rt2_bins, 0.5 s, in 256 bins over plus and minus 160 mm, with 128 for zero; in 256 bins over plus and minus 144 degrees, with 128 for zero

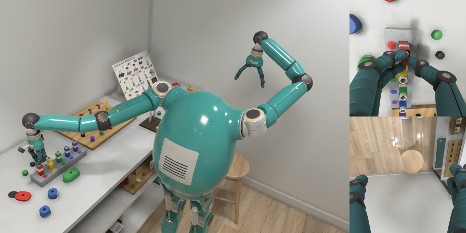R 361 -89 1233, 0 0 -100, 0 100 0, 126, tips 0 -75 146, 12 74 147, -12 74 147. L -504 591 903, 0 6 -100, -1 100 6, 1, tips 0 9 146, 12 -9 147, -12 -10 147. Base. Camera -1104 -435 1896, 74 39 -55, 52 -85 9

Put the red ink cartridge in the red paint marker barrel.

0 128 128 128 128 128 128 0 128 128 128 128 128 128 128 128 128 127 128 124 128 128 128 255 128 128 128 128 128 128 128 128 128 128 128 128
